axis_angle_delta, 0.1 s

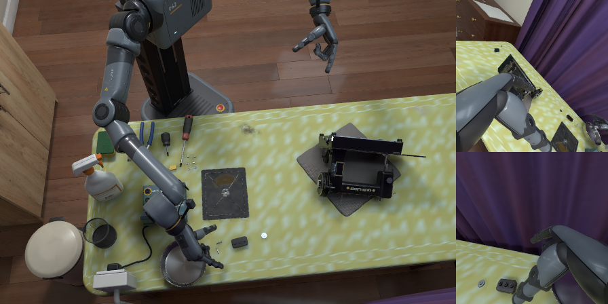R 713 -551 854, 45 51 -73, 72 -70 -4, 71, tips 17 -13 122, 29 105 124, 6 44 75, -13 40 67. L 610 52 1083, 1 -88 -47, -95 -16 27, 71, tips 17 13 122, 29 -105 124, 6 -44 75, -13 -40 67. Camera 894 -682 1994, -28 32 -90, 77 64 -1

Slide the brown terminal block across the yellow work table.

right position: -0.2 0.5 -0.5; rotation: 0.82 0.57 0.00 2.7; gripper: 7.1; thumb: 0.0 0.0 0.0; index: 0.0 0.0 0.0; middle: 0.0 0.0 0.0; ring: 0.0 0.0 0.0
left position: 0.0 0.0 0.1; rotation: -0.12 -0.97 -0.20 0.1; gripper: 7.1; thumb: 0.0 0.0 0.0; index: 0.0 0.0 0.0; middle: 0.0 0.0 0.0; ring: 0.0 0.1 0.0
